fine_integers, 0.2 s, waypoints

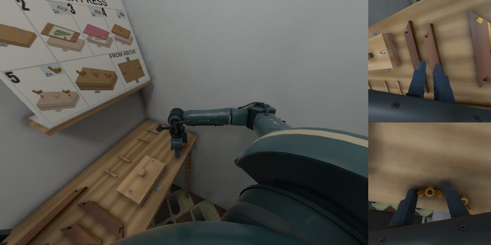R 434 -272 19, 0 0 -100, 77 -64 0, 43. L 319 180 122, -1 -48 -88, 4 88 -48, 14. Base. Camera 98 -53 511, 63 -48 -61, -61 -79 0
43445,-27163,1852,-28384,-13379,-31,4323,31912,17982,12246,-623,-30431,7705,1375,0,0,0

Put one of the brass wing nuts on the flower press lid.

43431,-27177,1892,-28394,-13370,-28,3187,31906,17984,12259,-622,-30431,7706,1375,-44,-24,2
